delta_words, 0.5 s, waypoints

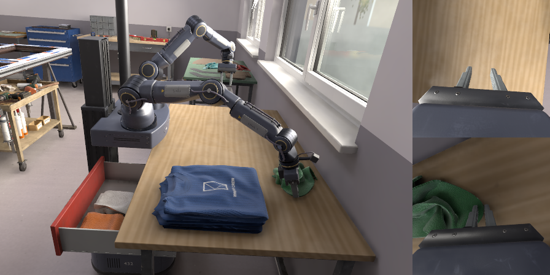R 376 604 889, 34 94 -1, -24 8 -97, 15. L 148 410 1726, 0 91 -42, -100 0 1, 43. Base. Camera 1421, 3 41 91, 100 -7 0

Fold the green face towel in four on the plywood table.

R right 1 down 1 away 5 tipaway 0 close 10 L right 0 tipaway 1 B501500500
